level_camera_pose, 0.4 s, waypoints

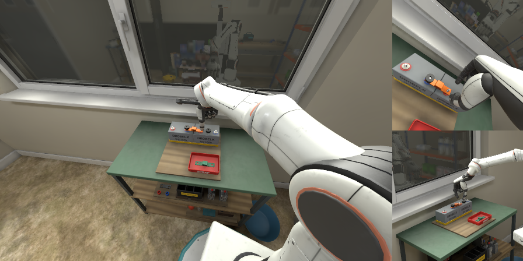R 37 476 562, -1 100 0, 12 0 99, 22, tips 21 36 177, 22 96 178, 9 62 106, -14 57 94, -30 56 85. Camera 644, 0 69 73, 100 0 0
R509619391499600500512500599022t500500500i500500500m500500500r500500500l500500500

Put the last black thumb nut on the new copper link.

R518622389500600499513501599022
